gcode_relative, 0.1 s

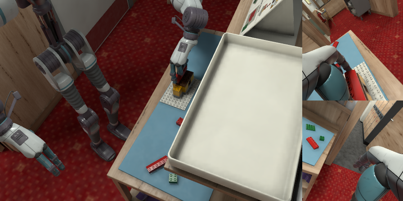R 428 -436 249, 1 1 -100, 100 1 1, 119, tips 21 -14 152, 30 130 154, 6 130 155. L 517 222 113, 0 -1 -100, -17 99 -1, 60, tips 22 -4 153, 22 -113 155, 9 -56 79. Base. Camera 1047 -470 1096, -44 40 -80, 78 62 -12

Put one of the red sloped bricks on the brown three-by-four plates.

T2 G91 G1 X0.5 Y0.9 Z-1.3 A0.0 B0.0 C0.0 S44.6
